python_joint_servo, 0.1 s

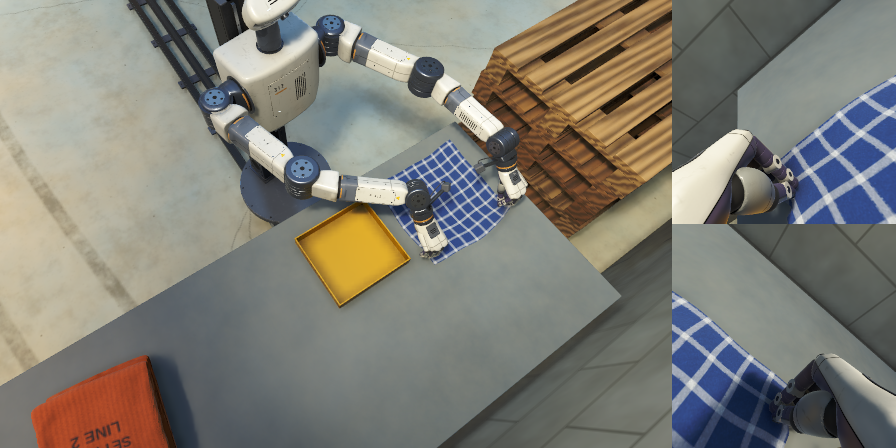R joints 89 -2 -94 41 58 -64 61, 770 10 816, 5 -1 -100, 99 -15 5, 0, tips 15 45 125, 23 50 126, 4 47 126, -13 47 122, -27 49 109. L joints 86 24 -81 30 84 -50 -3, 818 301 815, 5 0 -100, -99 14 -5, 0, tips 14 -45 125, 22 -50 126, 4 -46 125, -13 -47 121, -27 -49 109. Torso joints 529. Base. Camera 881 -526 2006, -28 29 -91, 68 73 2
right.servo_j([1.554, -0.036, -1.637, 0.719, 1.016, -1.117, 1.059])
right.gripper.move(0.000)
right.move_thumb(0.015, 0.045, 0.125)
right.move_index(0.023, 0.050, 0.126)
right.move_middle(0.004, 0.047, 0.126)
right.move_ring(-0.013, 0.047, 0.122)
right.move_little(-0.027, 0.049, 0.109)
left.servo_j([1.493, 0.416, -1.412, 0.523, 1.459, -0.881, -0.057])
left.gripper.move(0.000)
left.move_thumb(0.014, -0.045, 0.125)
left.move_index(0.022, -0.050, 0.126)
left.move_middle(0.004, -0.046, 0.125)
left.move_ring(-0.013, -0.047, 0.121)
left.move_little(-0.027, -0.049, 0.109)
torso.move(0.529)
base.move(0.000, 0.000, 0.000)

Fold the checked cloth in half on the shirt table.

right.servo_j([1.562, -0.032, -1.633, 0.729, 1.017, -1.127, 1.060])
right.move_thumb(0.017, 0.064, 0.118)
right.move_index(0.020, 0.039, 0.122)
right.move_middle(0.004, 0.042, 0.122)
left.servo_j([1.501, 0.424, -1.411, 0.536, 1.455, -0.890, -0.050])
left.move_thumb(0.017, -0.063, 0.118)
left.move_index(0.020, -0.038, 0.121)
left.move_middle(0.005, -0.042, 0.123)
left.move_ring(-0.013, -0.047, 0.122)
